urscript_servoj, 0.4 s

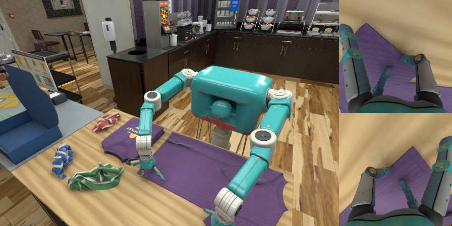R joints 82 27 -80 49 -90 79 33, 598 -158 818, 0 1 -100, -100 -10 0, 28, tips 0 -21 123, 96 0 108, 0 21 123, -96 0 109. L joints 83 20 -84 16 -81 79 -17, 644 253 816, 0 0 -100, 89 -46 0, 29, tips 0 21 123, 95 0 110, 0 -21 123, -95 0 110. Torso joints 399. Base. Camera 1007 304 1590, -66 -51 -55, -60 80 -2
servoj([1.4274, 0.4667, -1.3911, 0.8603, -1.5622, 1.3719, 0.5697]) # right
rq_move(199) # right
set_thumb([0.000, -0.021, 0.123]) # right
set_index([0.096, 0.000, 0.108]) # right
set_middle([0.000, 0.021, 0.123]) # right
set_ring([-0.096, 0.000, 0.109]) # right
servoj([1.4453, 0.3555, -1.4647, 0.2770, -1.4096, 1.3748, -0.2916]) # left
rq_move(197) # left
set_thumb([0.000, 0.021, 0.123]) # left
set_index([0.095, 0.000, 0.110]) # left
set_middle([0.000, -0.021, 0.123]) # left
set_ring([-0.095, 0.000, 0.110]) # left
set_torso([0.399])
set_base([0.000, 0.000, 0.0000])

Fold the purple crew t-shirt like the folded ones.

servoj([1.4211, 0.4523, -1.3931, 0.8366, -1.5640, 1.3648, 0.5586]) # right
set_index([0.096, 0.000, 0.109]) # right
servoj([1.4398, 0.3230, -1.4621, 0.2142, -1.4070, 1.3726, -0.3240]) # left
rq_move(196) # left
set_thumb([0.000, 0.022, 0.123]) # left
set_index([0.097, 0.000, 0.108]) # left
set_ring([-0.097, 0.000, 0.108]) # left
set_base([0.000, 0.000, 0.0001])
